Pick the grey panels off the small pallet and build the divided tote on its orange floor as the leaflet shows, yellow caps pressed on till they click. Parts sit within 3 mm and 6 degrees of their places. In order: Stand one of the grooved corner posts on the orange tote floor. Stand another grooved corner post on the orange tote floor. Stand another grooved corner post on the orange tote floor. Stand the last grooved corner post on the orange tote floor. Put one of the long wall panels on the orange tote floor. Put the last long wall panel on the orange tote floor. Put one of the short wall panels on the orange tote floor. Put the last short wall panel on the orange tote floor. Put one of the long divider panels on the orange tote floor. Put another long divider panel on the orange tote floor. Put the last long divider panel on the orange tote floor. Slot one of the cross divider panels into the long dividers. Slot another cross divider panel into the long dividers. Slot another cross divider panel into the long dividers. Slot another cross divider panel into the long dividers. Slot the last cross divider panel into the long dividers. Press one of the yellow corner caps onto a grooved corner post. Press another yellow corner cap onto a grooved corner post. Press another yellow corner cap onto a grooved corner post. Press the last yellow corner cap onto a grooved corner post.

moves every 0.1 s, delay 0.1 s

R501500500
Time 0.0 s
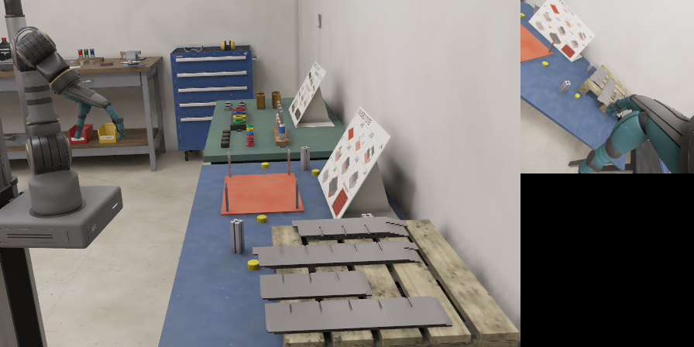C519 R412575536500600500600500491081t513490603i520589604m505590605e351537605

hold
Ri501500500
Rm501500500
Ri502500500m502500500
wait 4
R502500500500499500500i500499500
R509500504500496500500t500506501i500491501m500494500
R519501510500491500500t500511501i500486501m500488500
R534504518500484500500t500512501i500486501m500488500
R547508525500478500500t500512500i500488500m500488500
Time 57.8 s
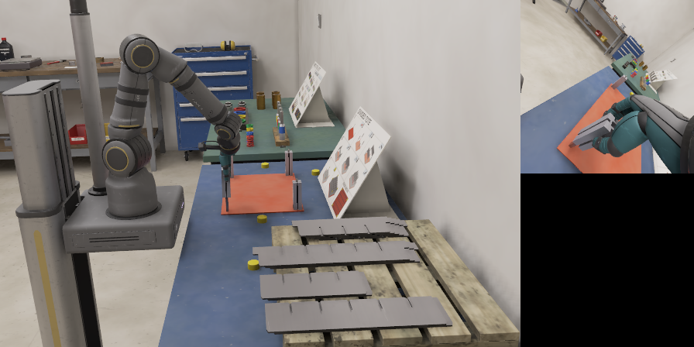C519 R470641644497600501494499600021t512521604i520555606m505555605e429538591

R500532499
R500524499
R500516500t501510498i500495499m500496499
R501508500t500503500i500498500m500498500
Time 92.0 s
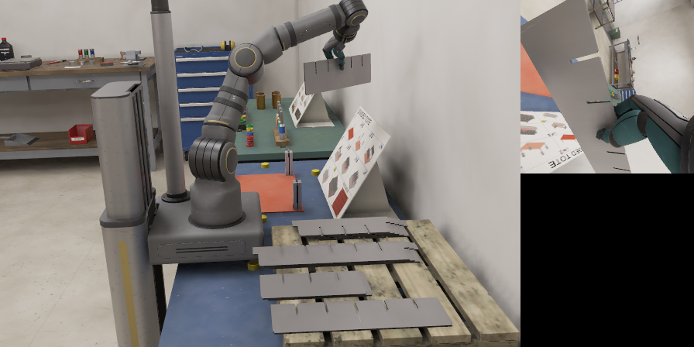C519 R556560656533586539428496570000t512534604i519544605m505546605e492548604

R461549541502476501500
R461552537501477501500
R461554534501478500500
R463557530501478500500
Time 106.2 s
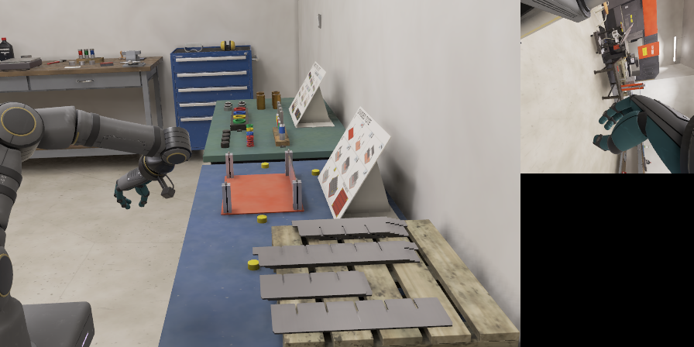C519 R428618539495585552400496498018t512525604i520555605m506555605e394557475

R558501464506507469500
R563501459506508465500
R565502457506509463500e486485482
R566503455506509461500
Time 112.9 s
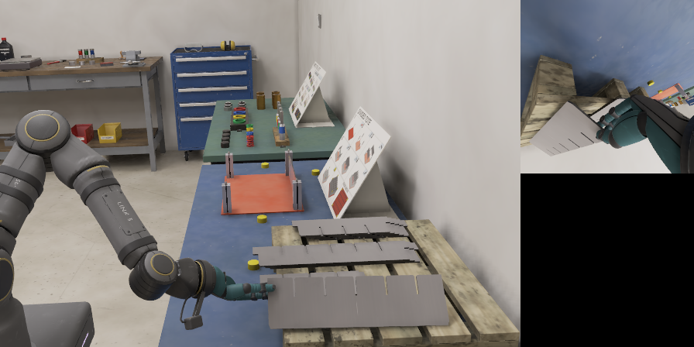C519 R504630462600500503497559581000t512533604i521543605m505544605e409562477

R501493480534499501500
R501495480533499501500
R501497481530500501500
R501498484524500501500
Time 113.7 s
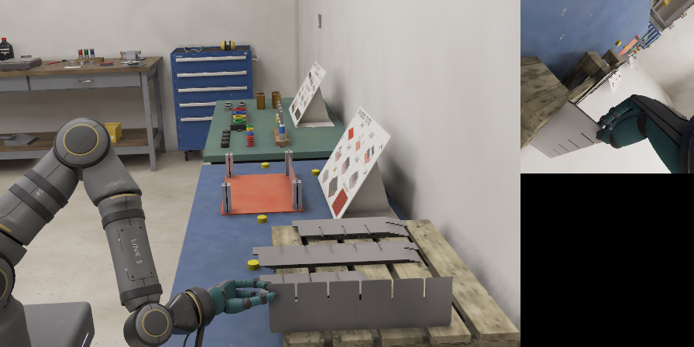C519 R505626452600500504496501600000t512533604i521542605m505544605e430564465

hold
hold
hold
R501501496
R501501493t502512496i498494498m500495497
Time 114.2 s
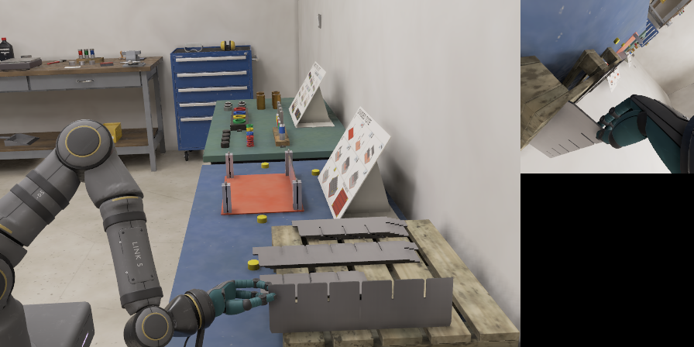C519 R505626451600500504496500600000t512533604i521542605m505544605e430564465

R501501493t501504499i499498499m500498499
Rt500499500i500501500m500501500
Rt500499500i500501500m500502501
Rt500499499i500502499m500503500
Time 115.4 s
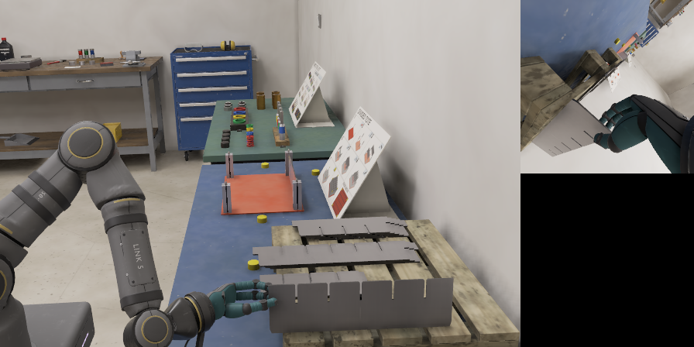C519 R505627450600500504496500600012t512527604i520552605m505552606e431565465

R509497500499500518500
R512496501499500524500
R514495500499500529500
R515495500499500531500
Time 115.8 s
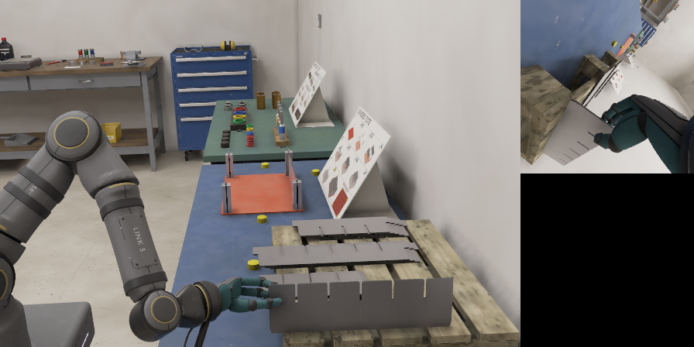C519 R508627450598520504496500600012t512527604i520552605m505552606e428560464

R515495499498500532500
R517495499498500532500
R520495499498501532500
R525495499499501530500
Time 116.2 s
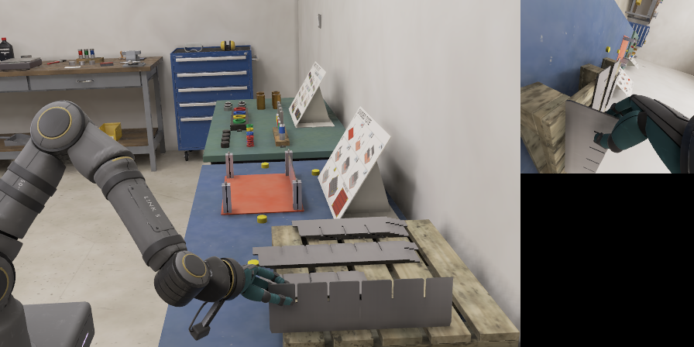C519 R512626450585553504495500600012t512527604i520552605m505552606e424556461

R533497499499501526500
R540499500499501521500
R544501500499501516500
R546502501499501514500
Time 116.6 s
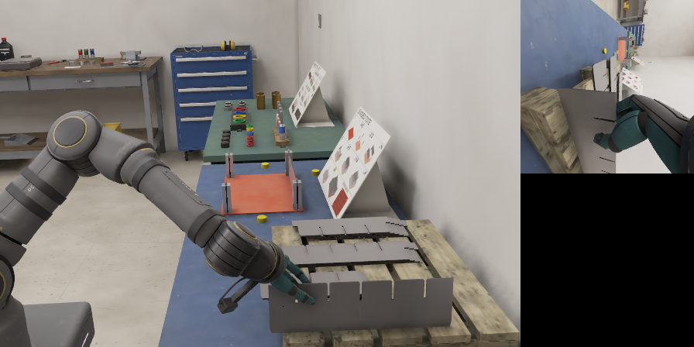C519 R522626450566575503496500600012t512527604i520552605m505552606e430560460

R547502501500500512500
R546502501500500512500
R540502501500500510500
R531502501500500508500t500503500i500498500m500497500
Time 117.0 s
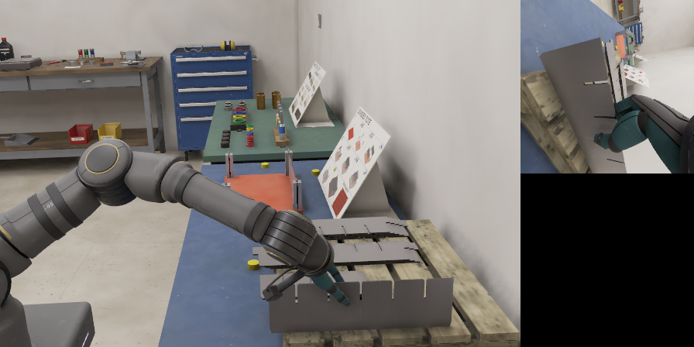C519 R537627451555584501496501600012t512527604i520552605m505552606e443570454

R519501501t500505500i500495500m500494500
hold
Rt500504500i499495500m500494499
Rt500504500i499495500m500494499
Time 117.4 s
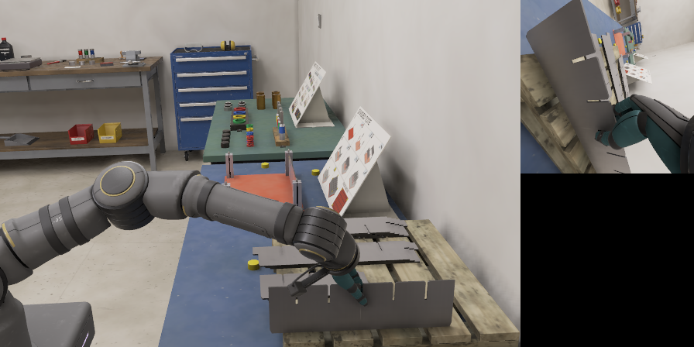C519 R543628451550587501496501600002t513531604i520547605m505546606e450578448

Rt500504500i500495500
Rt500503499i500499499m500499499
Rt501509496i499498498m499497497
Rt502514494i498496497m499495496
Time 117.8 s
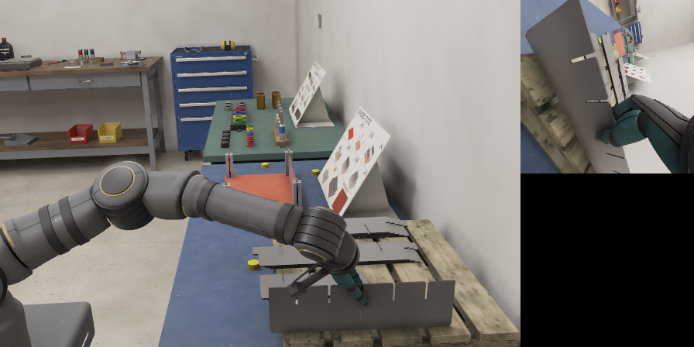C519 R543628451550587501496500600000t513532605i520545605m505545605e449578448

hold
Ri499494498m500493497
Rt501511496
R500497499
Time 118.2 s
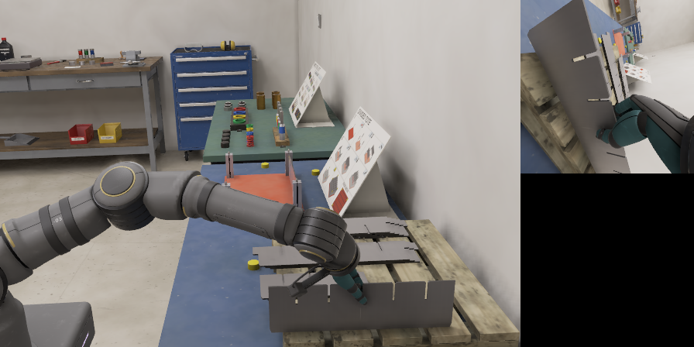C519 R543628451550587502496500600000t513534604i520545605m506545605e450578448

R500490499
R500481499
R500470500
R499464500e497487493
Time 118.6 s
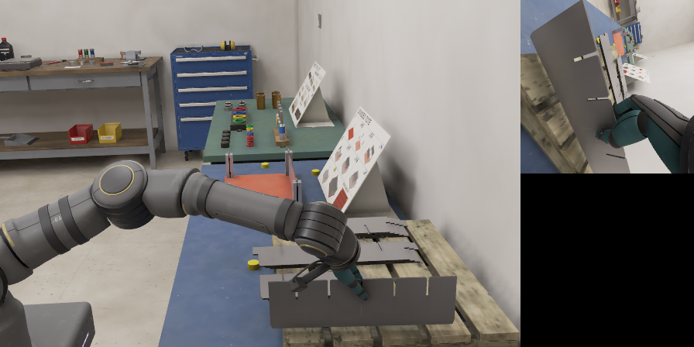C519 R544625451550586501496500600000t513533604i520545605m506544605e449577447

R499465499
R499470499
R500481499
R500489500
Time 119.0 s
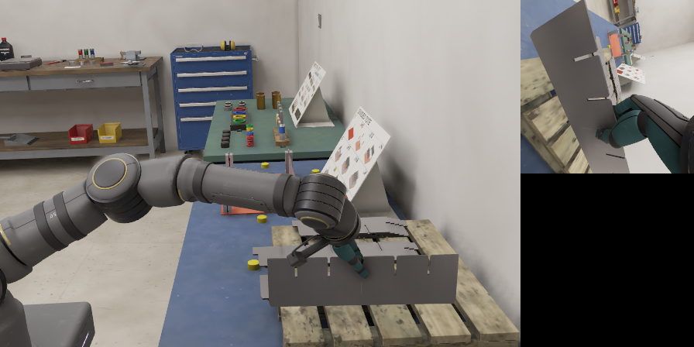C519 R543614451550587501496500600000t513533604i520545605m506544605e448574445

hold
hold
hold
hold
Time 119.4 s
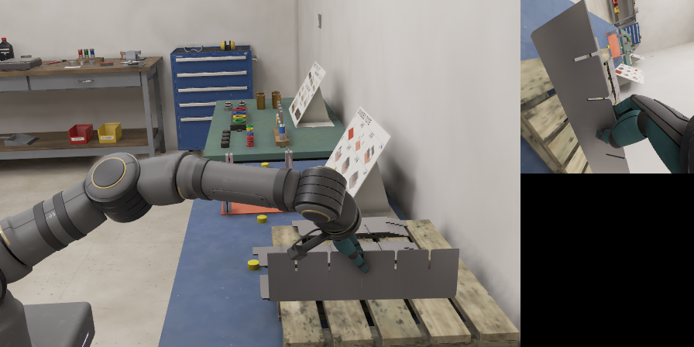C519 R544613451550587501496500600000t513533604i520545605m506544605e448573445

hold
R499499499
hold
hold
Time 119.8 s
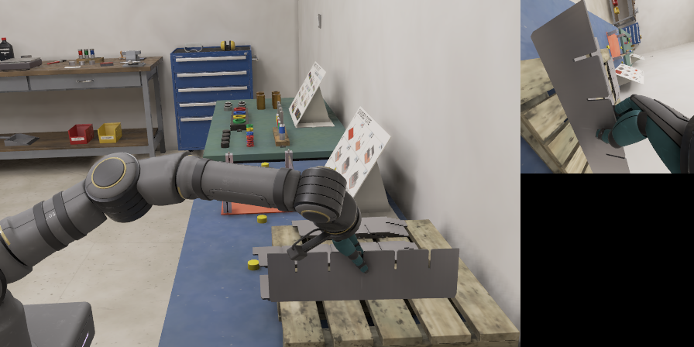C519 R543613451550587502496500600000t513533604i520545605m506544605e448573445

hold
R489498499
R477498498
R460496498
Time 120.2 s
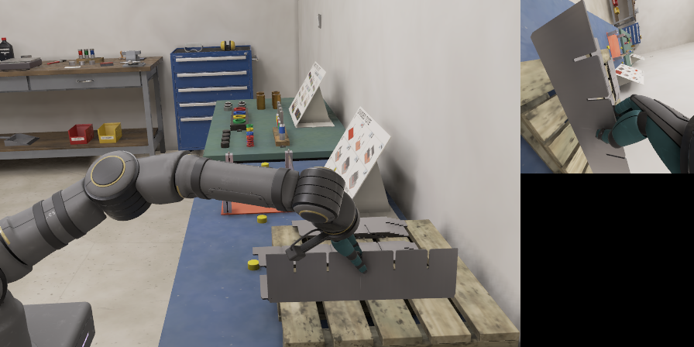C519 R542613451550587502496500600000t513533604i520545605m506544605e448573445

R450496497
R451497497e464468521
R460498497e471474513
R475499498
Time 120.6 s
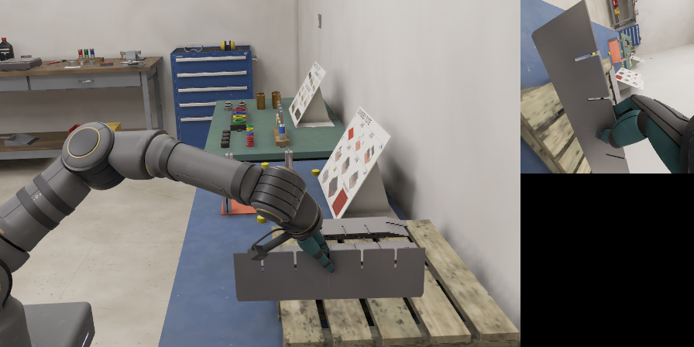C519 R528612450551586502497500600000t513533604i520545605m506544605e438563454

R488499499500500501500
hold
R499499499
hold
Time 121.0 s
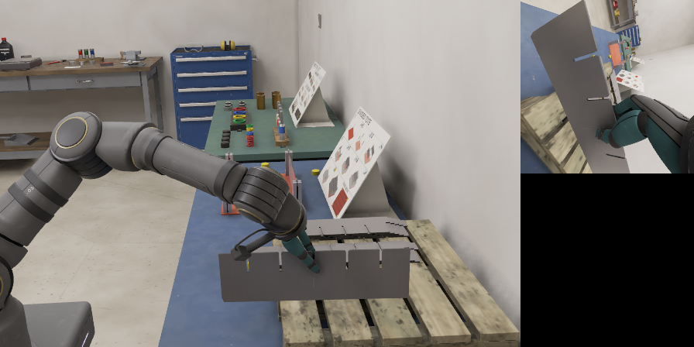C519 R523612450550586502497500600000t513533604i520545605m506544605e433559456

hold
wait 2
B501503500
B503510500
B505519500
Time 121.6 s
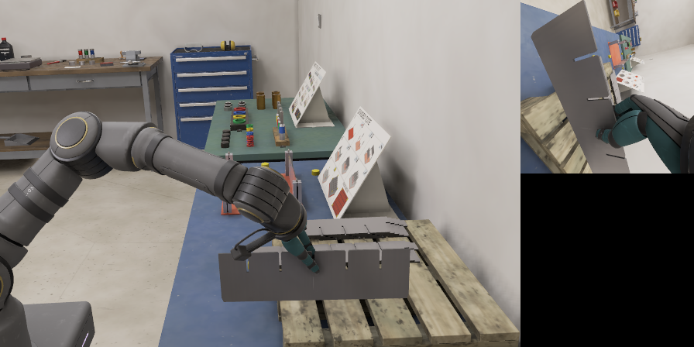C519 R523612450550587502497500600000t513533604i520545605m506544605e433559456

B508528500
B510535500
B512542500
B513548500
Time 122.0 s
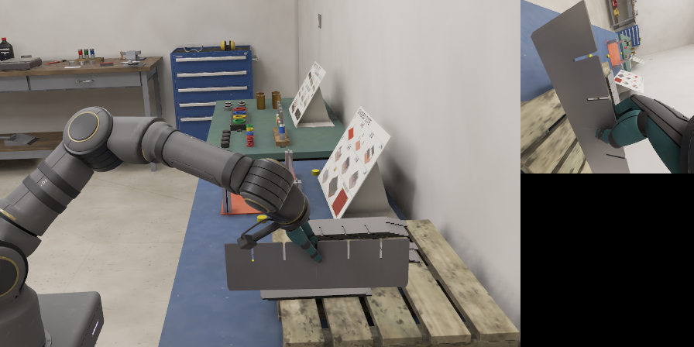C519 R526612463550587502497500600000t513533604i520545605m506544605e437559472

B515554500
B517559500
B518563500
B518566500
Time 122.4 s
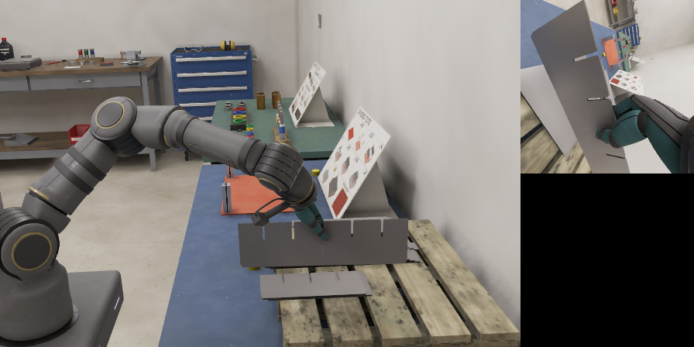C519 R530612483550587502497500600000t513533604i520545605m506544605e441559489

B519569500
B520570500
B520571500
B520571500
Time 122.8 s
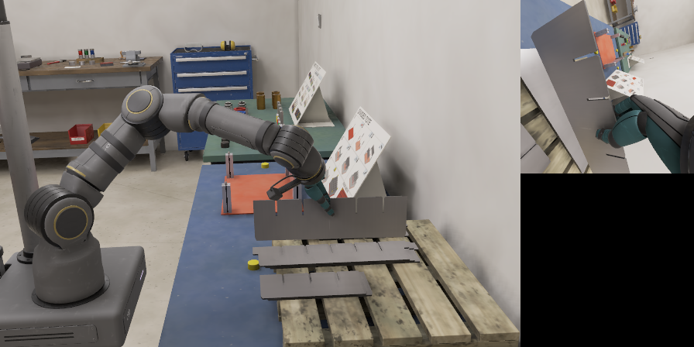C519 R537612513550587502497500600000t513533604i520545605m506544605e447559518

B519569500
Ri499496498 B519567500
B518563500
B517559500
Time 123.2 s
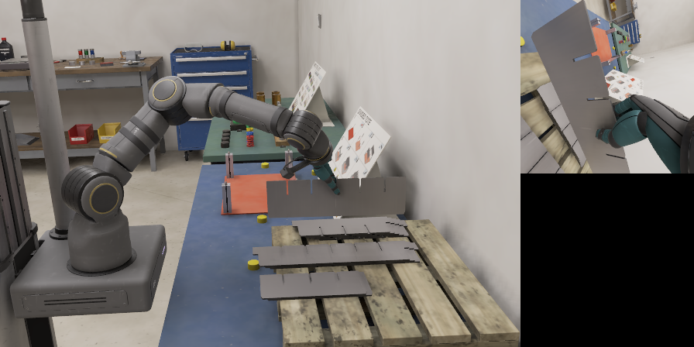C519 R544612546550587502497500600000t513533604i520545605m506544605e455559555

B515554500
B514549499
B512543499
B510536500
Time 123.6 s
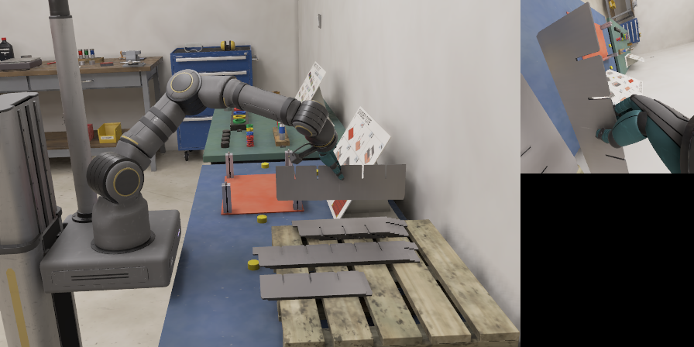C519 R548612566550587501497500600000t513534604i520545605m506544605e458559571

B508528500
B505520500
B503512500
hold
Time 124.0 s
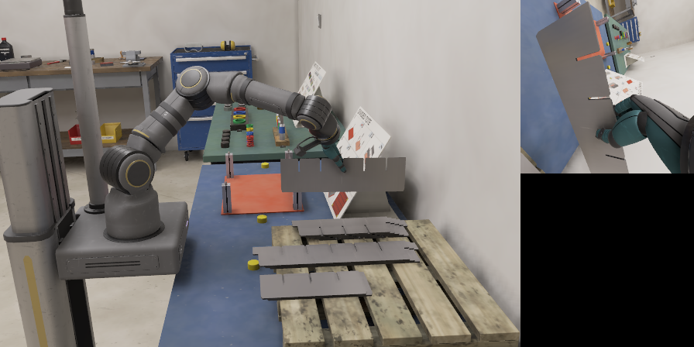C519 R551612579550587501497500600000t513534604i520545605m506544605e461559584

hold
hold
hold
R494496506500497500500
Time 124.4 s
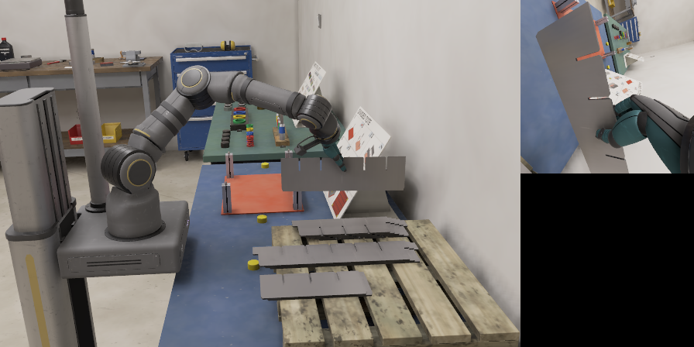C519 R551612579550587502497500600000t513534604i520545605m506544605e461559585

R487492514500493500500
R477487527501487500500
R468483538501482500500
R461480547501479500500
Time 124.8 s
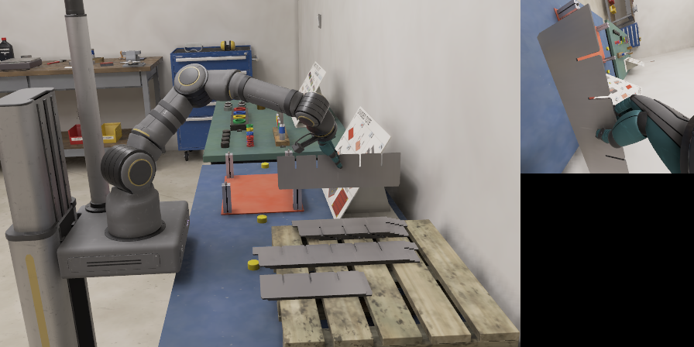C519 R547609585550586506488500599000t513534604i520545605m506544605e457556587

R456480552501477500500
R454481555501476500500
R453483556501475500500e469485504
R452486557501475500500e471487502
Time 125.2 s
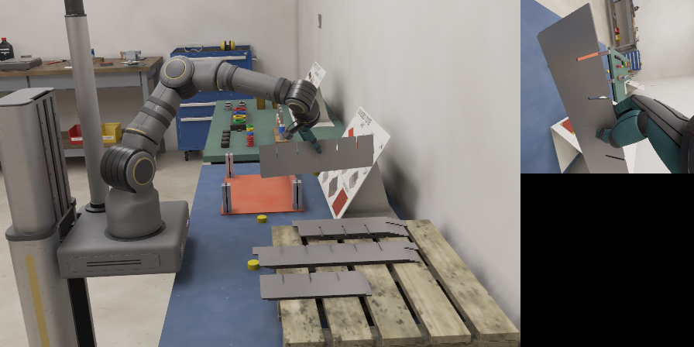C519 R535604600548586517467499594000t513534604i520545605m506544605e449553589

R452488558501476500500e472489502
R452491558501477500500e475492503
R452494558501477500500e477494505
R452497558501477500500e480497506
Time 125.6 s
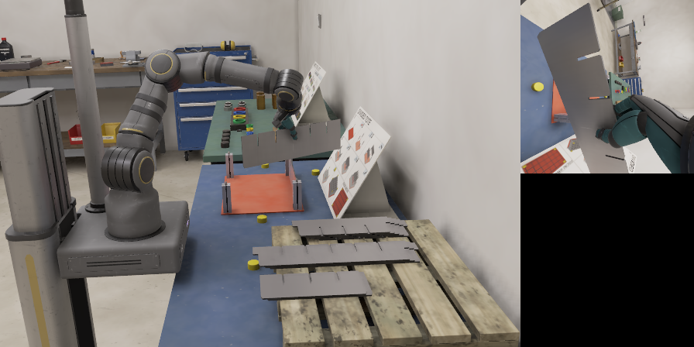C519 R519600620542586530443499582000t513534604i520545605m506544605e440549590

R452500559501477500500e483500508
R452503559501477501500e486503510
R452506558501478501500e489506512
R453508558501478500500e491508515
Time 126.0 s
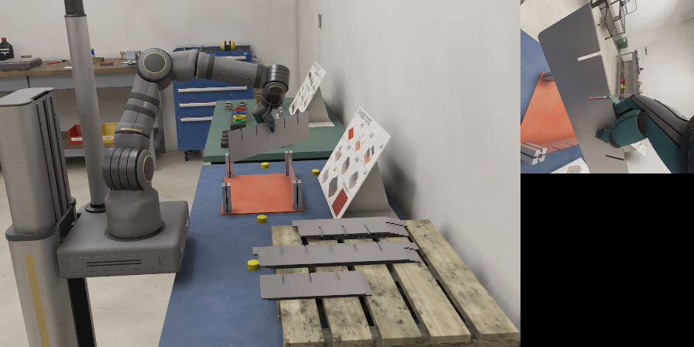C519 R504600639533585540424498565000t513534604i520545605m506544605e434548593

R453511557502477500500e493512518
R454515557502477500500e496516521
R454519556502476500500e500520523
R456524555501474500500t499512496e504526526
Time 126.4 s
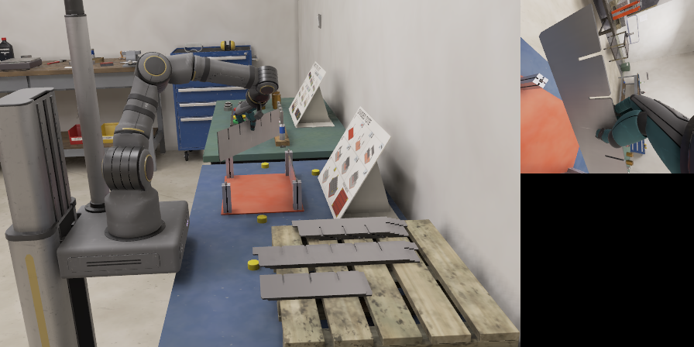C519 R488604659521585548410498544000t513534604i520545605m506544605e431552598

R458528553501473500500e508532528
R464532546502471500500e514537528
R471534538502471500500e519541525
R481530525502476500500
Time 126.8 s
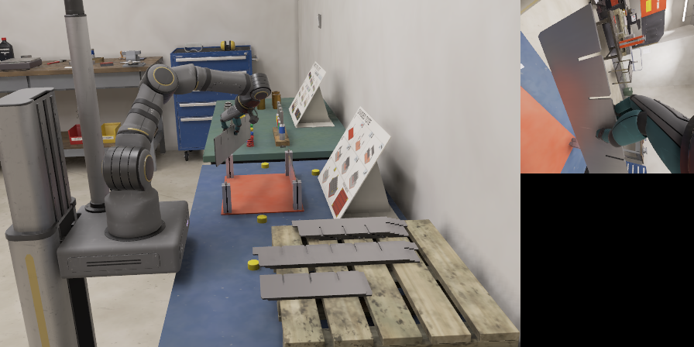C519 R474613677506585553401498515000t513534604i520546605m506544605e433561607

R489524514501482500500
R495514505501489500500
hold
hold
